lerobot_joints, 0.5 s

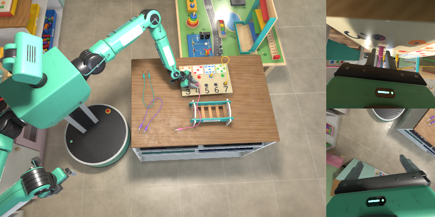R joints 97 46 -64 116 -70 115 -103, 458 -203 486, 0 0 -100, 0 100 0, 110. L joints 29 93 -82 98 -12 -36 130, 426 742 63, 62 49 -61, -62 78 0, 28. Torso joints 704. Base. Camera 770 72 1491, -24 25 -94, 69 72 1
{"right_j1.pos": 97.4, "right_j2.pos": 45.5, "right_j3.pos": -63.7, "right_j4.pos": 116.4, "right_j5.pos": -69.8, "right_j6.pos": 115.2, "right_j7.pos": -103.4, "right_grip.pos": 100, "left_j1.pos": 29.2, "left_j2.pos": 93.1, "left_j3.pos": -82.2, "left_j4.pos": 98.1, "left_j5.pos": -12.4, "left_j6.pos": -35.7, "left_j7.pos": 130.4, "left_grip.pos": 26, "t1.pos": 704.4, "forward.pos": 0.0, "left.pos": 0.0, "turn_left.pos": 0.0}

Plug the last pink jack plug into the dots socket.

{"right_j1.pos": 97.4, "right_j2.pos": 45.6, "right_j3.pos": -63.7, "right_j4.pos": 116.5, "right_j5.pos": -69.8, "right_j6.pos": 115.2, "right_j7.pos": -103.4, "right_grip.pos": 100, "left_j1.pos": 29.1, "left_j2.pos": 98.2, "left_j3.pos": -80.6, "left_j4.pos": 105.2, "left_j5.pos": -6.1, "left_j6.pos": -36.3, "left_j7.pos": 125.7, "left_grip.pos": 26, "t1.pos": 704.6, "forward.pos": 0.0, "left.pos": 0.0, "turn_left.pos": 0.0}
